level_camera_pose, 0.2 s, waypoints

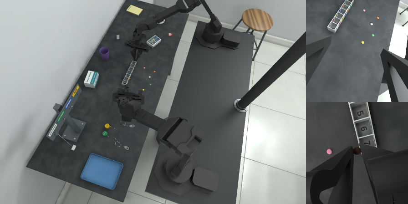R -51 1012 821, -10 95 -30, -95 1 32, 9. L -57 890 518, 10 62 78, 99 -2 -11, 66. Camera 1073, 5 89 45, 100 -6 0
R487753455490595470405501532009 L486722379510562578599498489066

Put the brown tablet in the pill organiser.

R486755458492596473405500531007
